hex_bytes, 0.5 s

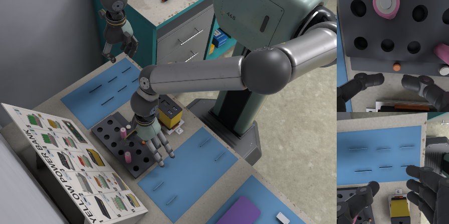R -117 811 718, 0 100 0, 72 0 69, 40, tips 0 -30 145, 23 28 147, 0 28 147, -23 29 147. L -20 937 455, 1 100 0, -69 1 72, 22, tips 0 21 129, 23 -103 129, 0 -19 131, -23 -103 129. Base. Camera 968, 5 85 52, 100 -6 0

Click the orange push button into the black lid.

7F68027FF800800800AE580080080080080080080080080080080080081F82882D80580E878D31800800800800800800800800800800800800800800800
